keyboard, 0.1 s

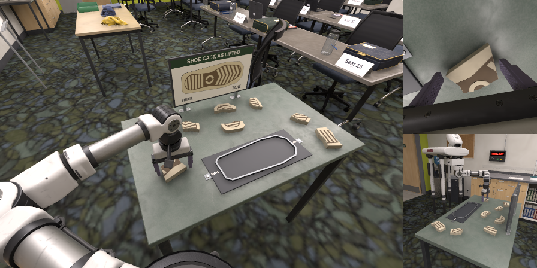R -96 552 397, 0 100 -1, -95 0 -30, 103. Base. Head -9 44. Camera 578, 0 69 72, 100 0 0

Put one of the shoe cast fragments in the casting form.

> x30
